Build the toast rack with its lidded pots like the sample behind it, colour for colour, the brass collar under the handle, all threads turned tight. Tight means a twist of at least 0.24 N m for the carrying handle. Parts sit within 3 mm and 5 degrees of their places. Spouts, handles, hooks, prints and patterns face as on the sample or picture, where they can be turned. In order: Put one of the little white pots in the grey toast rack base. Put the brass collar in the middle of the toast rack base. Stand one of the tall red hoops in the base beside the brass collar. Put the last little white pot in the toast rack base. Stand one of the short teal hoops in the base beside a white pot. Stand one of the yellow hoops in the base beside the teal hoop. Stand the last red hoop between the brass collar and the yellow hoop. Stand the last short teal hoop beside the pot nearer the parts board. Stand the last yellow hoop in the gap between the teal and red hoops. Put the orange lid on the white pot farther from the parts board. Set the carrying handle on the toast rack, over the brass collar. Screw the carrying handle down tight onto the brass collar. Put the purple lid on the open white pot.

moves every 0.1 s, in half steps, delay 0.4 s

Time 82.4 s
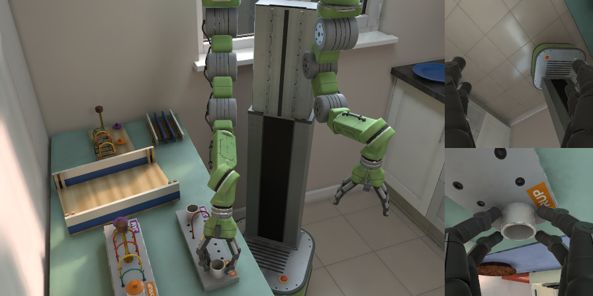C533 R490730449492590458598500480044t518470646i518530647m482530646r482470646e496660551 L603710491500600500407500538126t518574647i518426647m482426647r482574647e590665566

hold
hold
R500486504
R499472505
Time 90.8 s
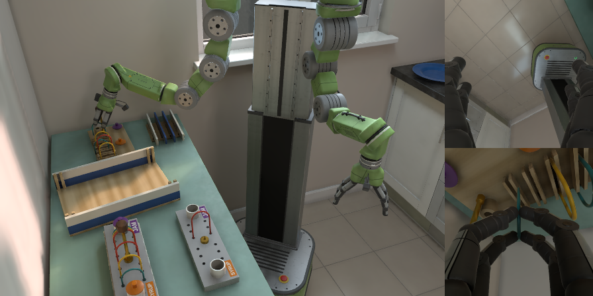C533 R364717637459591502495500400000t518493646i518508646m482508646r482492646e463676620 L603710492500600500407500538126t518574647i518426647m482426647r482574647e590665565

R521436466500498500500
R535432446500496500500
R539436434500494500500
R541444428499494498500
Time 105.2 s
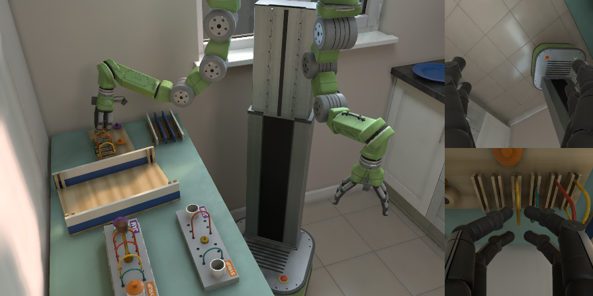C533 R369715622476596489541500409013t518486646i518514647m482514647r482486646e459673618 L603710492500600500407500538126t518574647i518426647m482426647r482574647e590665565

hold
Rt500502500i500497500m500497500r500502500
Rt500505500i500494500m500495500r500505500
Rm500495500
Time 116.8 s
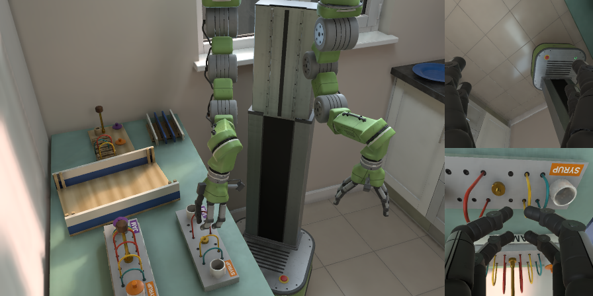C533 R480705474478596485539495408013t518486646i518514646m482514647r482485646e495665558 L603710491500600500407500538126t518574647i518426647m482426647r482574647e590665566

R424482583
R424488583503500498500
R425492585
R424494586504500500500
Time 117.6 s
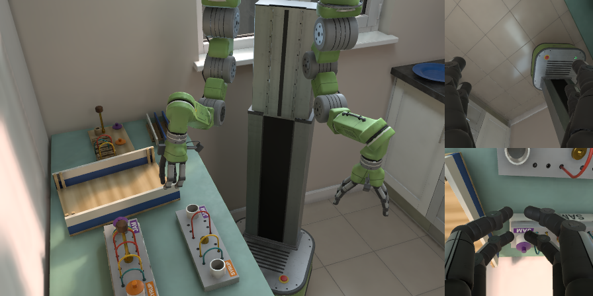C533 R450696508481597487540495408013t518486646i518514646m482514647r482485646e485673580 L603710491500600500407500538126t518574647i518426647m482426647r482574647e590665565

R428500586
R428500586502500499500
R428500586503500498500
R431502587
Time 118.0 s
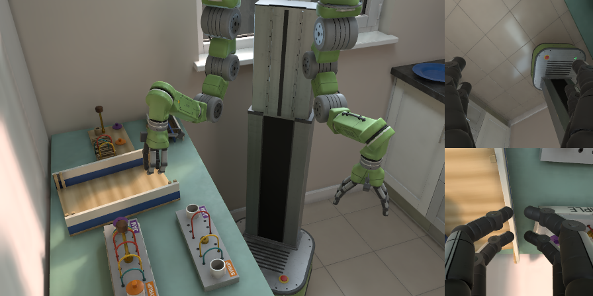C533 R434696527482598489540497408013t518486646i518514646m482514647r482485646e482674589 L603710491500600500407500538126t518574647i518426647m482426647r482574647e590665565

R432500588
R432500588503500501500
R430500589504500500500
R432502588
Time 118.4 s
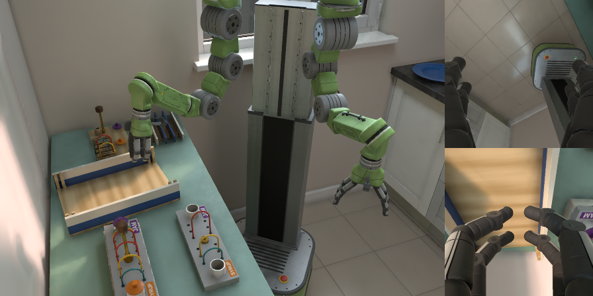C533 R419696545484598490540497409013t518486646i518514646m482514647r482485646e479674596 L603710491500600500407500538126t518574647i518426647m482426647r482574647e590665565

R434502587502502499500
R436502588502500499500
R435502589504500500500
R436502591
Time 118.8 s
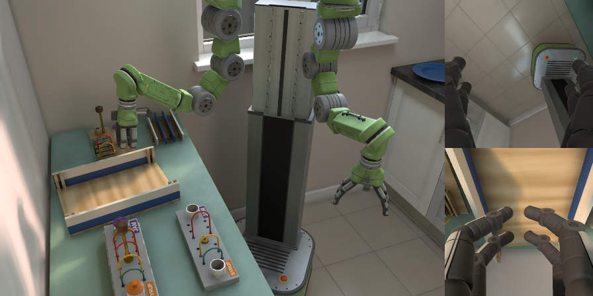C533 R405696565485598491541498409013t518486646i518514646m482514647r482485646e474673601 L603710491500600500407500538126t518574647i518426647m482426647r482574647e590665565

R436504591502500499500
R437508590502500499500
R441516583503500501500
R447524574503500501500
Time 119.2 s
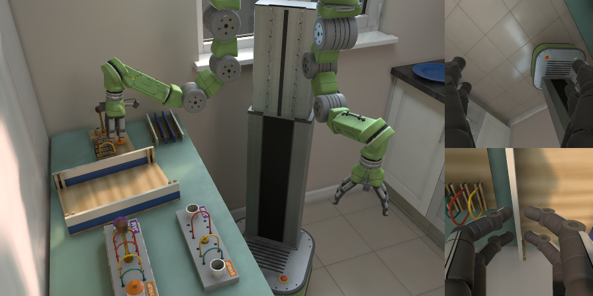C533 R391697584486599492540499409013t518486646i518514646m482514647r482485646e466670605 L603710491500600500407500538126t518574647i518426647m482426647r482574647e590665565

R464534552
R481538530
R494524513
hold
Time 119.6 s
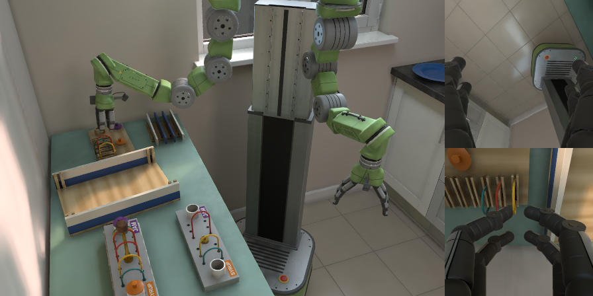C533 R378701602488599493541499409013t518486646i518514646m482514647r482485646e457669610 L603710492500600500407500538126t518574647i518426647m482426647r482574647e590665565

hold
hold
hold
hold
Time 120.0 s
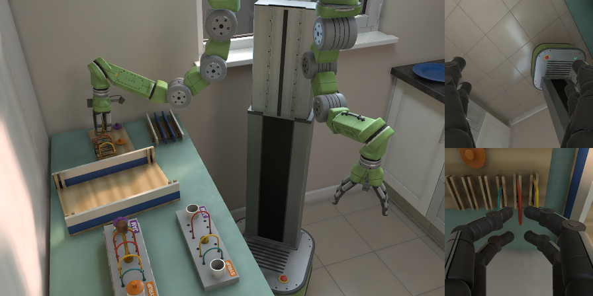C533 R375706606487599494541499409013t518486646i518514646m482514647r482485646e455670612 L603710491500600500407500538126t518574647i518426647m482426647r482574647e590665565

R504500500
hold
R505498501
Re506474499
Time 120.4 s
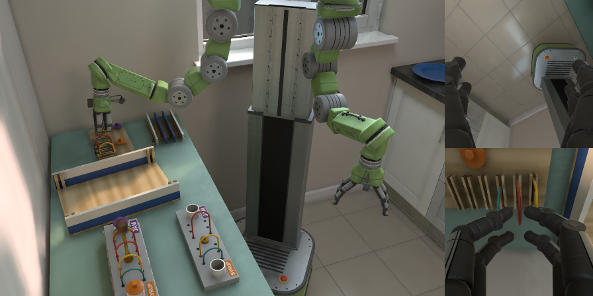C533 R375706606487599494541500409013t518486646i518514646m482514647r482485646e456670612 L603710491500600500407500538126t518574647i518426647m482426647r482574647e590665565

hold
Re504474500
hold
hold
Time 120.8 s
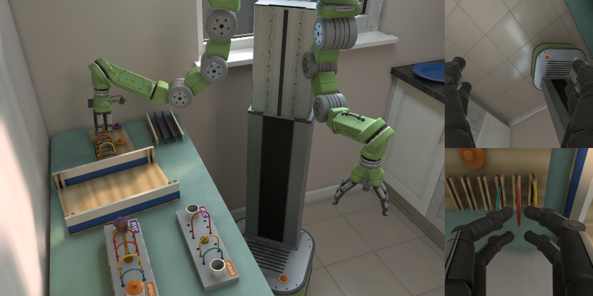C533 R376706606487599494541500409013t518486646i518514646m482514647r482485646e456670612 L603710491500600500407500538126t518574647i518426647m482426647r482574647e590665565

R503512501502500499500
R500526500
R500532500
R501528502
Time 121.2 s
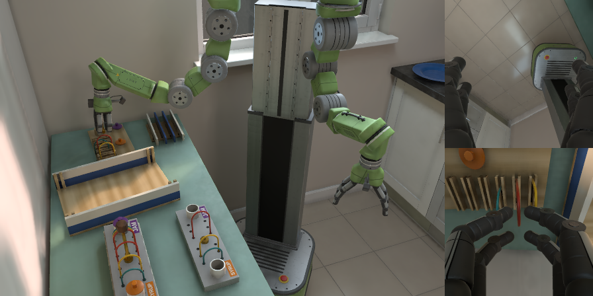C533 R376706606487599494541499409013t518486646i518514646m482514647r482485646e456670612 L603710491500600500407500538126t518574647i518426647m482426647r482574647e590665565

R504516502
R504504502
hold
Rt500501500i500498500m500497500r500502500
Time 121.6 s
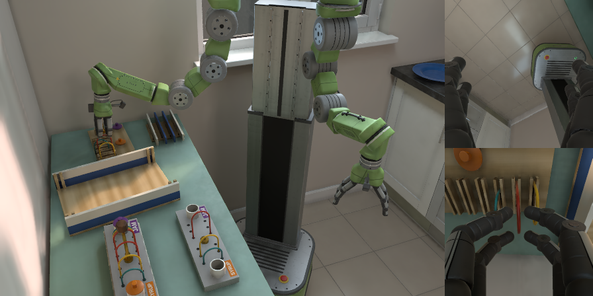C533 R375713605488599495541500409013t518486646i518514646m482514647r482485646e457672611 L603710491500600500407500538126t518574647i518426647m482426647r482574647e590665565

Rt500504500i500496500m500495500r500504500
Ri500496500m500495500
Rt500504501i500495500m500495500r500504500
Rt500504501i500495500m500495500r500504500
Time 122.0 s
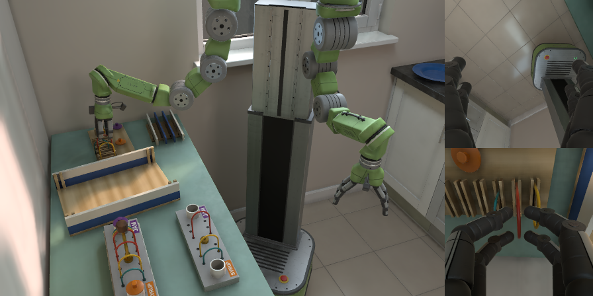C533 R375713606488599494541500409012t518486646i518514646m482514647r482486646e457672612 L603710491500600500407500538126t518574647i518426647m482426647r482574647e590665565

Rt500504500i500495500m500495500r500504500
Rt500502499i500498499m500497499r500502499
Rt500505497i500493496m500492496r500507497
R501498502t500507496i500490495m500489494r500510495
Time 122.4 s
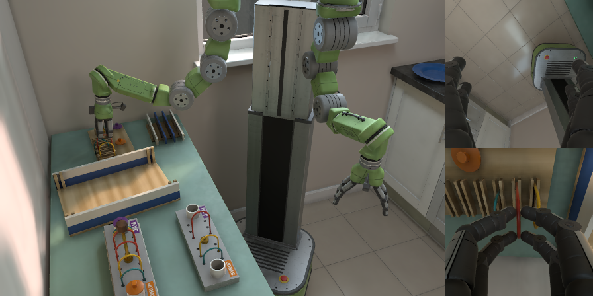C533 R375713606488599494541500409003t518491647i518509647m482509647r482490647e457672611 L603710491500600500407500538126t518574647i518426647m482426647r482574647e590665565

R500486504
R501472506m500491496
R501464506
R500464504
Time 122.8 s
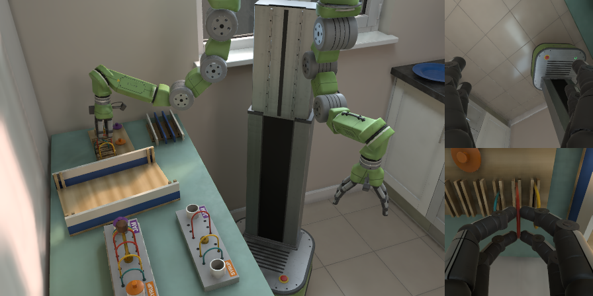C533 R375713606488599494541500409001t518491646i518508646m482507647r482491646e457672611 L603710491500600500407500538126t518574647i518426647m482426647r482574647e590665565

R501476502
hold
hold
hold
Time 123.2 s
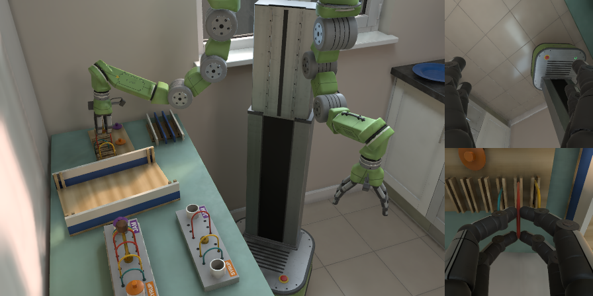C533 R375707607487599494541500409000t518492646i518508646m482507646r482491646e456670612 L603710491500600500407500538126t518574647i518426647m482426647r482574647e590665565

R505476497
R510454489
R515442475
R519442462500502500500
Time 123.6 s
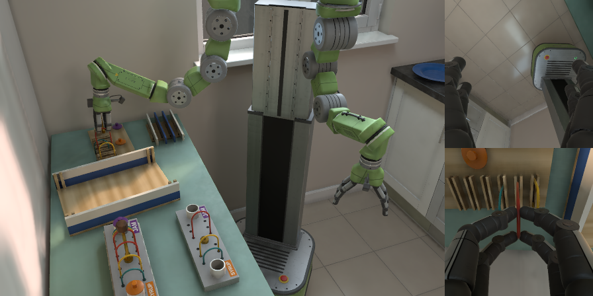C533 R375706606488599494541500409000t518492646i518508646m482507646r482491646e455670612 L603710491500600500407500538126t518574647i518426647m482426647r482574647e590665565

R523450458
R526458454
R534458440
R542454423499502498500
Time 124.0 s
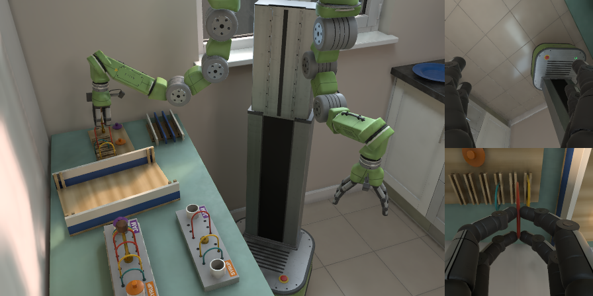C533 R377695601487599495540500408000t518492646i518508646m482507646r482491646e455666610 L603710492500600500407500538126t518574647i518426647m482426647r482574647e590665565

R549458412
R552466408
R555476406
R557486405497502499500
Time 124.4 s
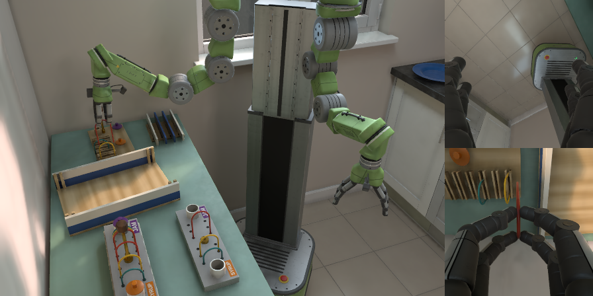C533 R384686588487599495539500408000t518492646i518508646m482507646r482491646e458661605 L603710491500600500407500538126t518574647i518426647m482426647r482574647e590665565

R557494405
R557498405
R557502405
R558504404
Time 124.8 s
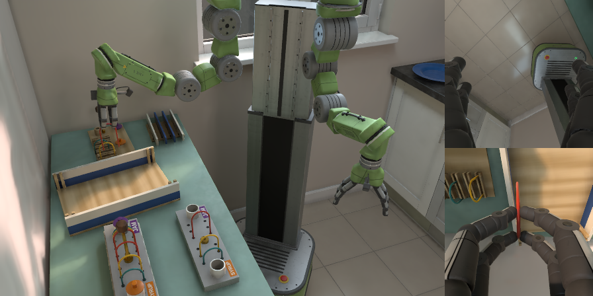C533 R395681567487599495538500408000t518492646i518508646m482507646r482491646e464656598 L603710491500600500407500538126t518574647i518426647m482426647r482574647e590665565

R559506405499502498500
R560508407
R560508407
R560508407
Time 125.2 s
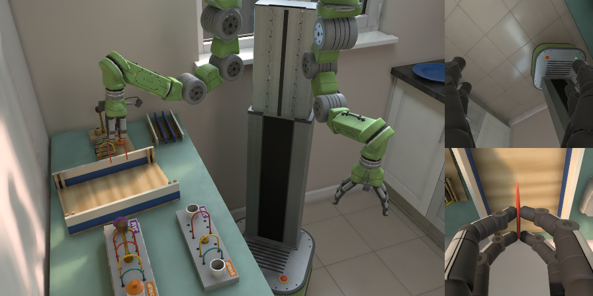C533 R406682546487599495538500407000t518492646i518508646m482507646r482491646e468657590 L603710491500600500407500538126t518574647i518426647m482426647r482574647e590665565

R561510409497502499500
R561510409
R563510410
R565510411
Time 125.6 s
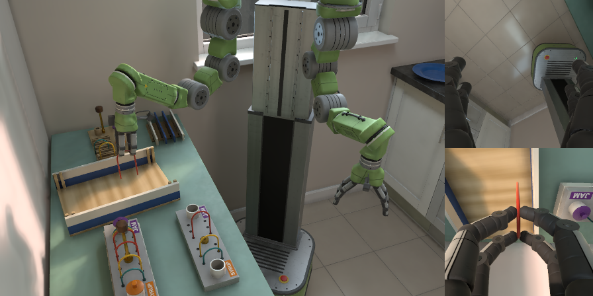C533 R419684525488599495537500407000t518492646i518508646m482507646r482491646e470658580 L603710491500600500407500538126t518574647i518426647m482426647r482574647e590665565

R566512413
R570512415497502499500
R576514421
R579514426
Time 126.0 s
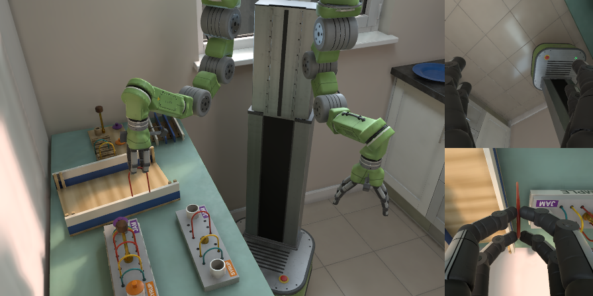C533 R432687504488599495536500407000t518492646i518508646m482507646r482491646e473659568 L603710491500600500407500538126t518574647i518426647m482426647r482574647e590665565

R585518436
R591520445497502499500
R594524459
R594526471
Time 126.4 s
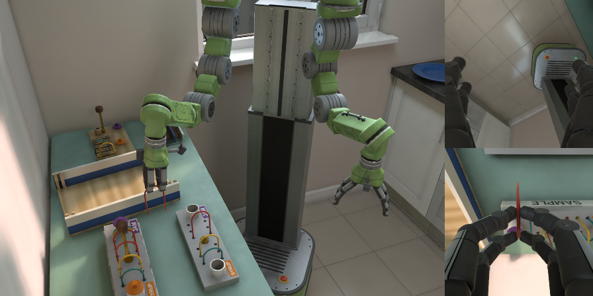C533 R448690486488599495535499406000t518492646i518508646m482507646r482491646e478658557 L603710491500600500407500538126t518574647i518426647m482426647r482574647e590665566

R595534482497502499500
R589540488
R563548496
R536546501
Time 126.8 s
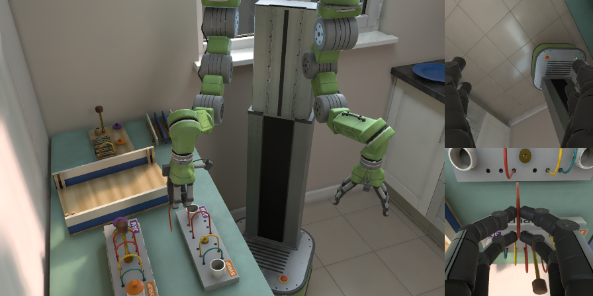C533 R468696476488599495534499406000t518492646i518508646m482507646r482491646e487657552 L603710491500600500407500538126t518574647i518426647m482426647r482574647e590665566

R514528503
hold
R499498503
R499498503
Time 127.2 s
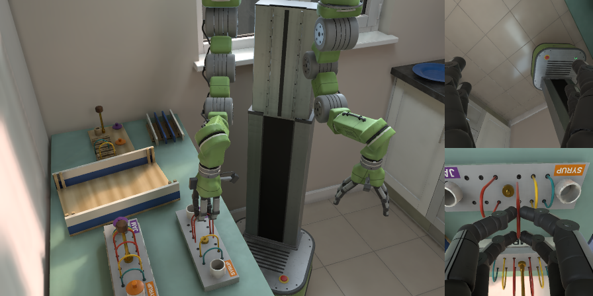C533 R483705473488599494533499406000t518492646i518508646m482507646r482491646e494660553 L603710491500600500407500538126t518574647i518426647m482426647r482574647e590665566

R499500503
R498504501
R498508501498500501500
R497508502
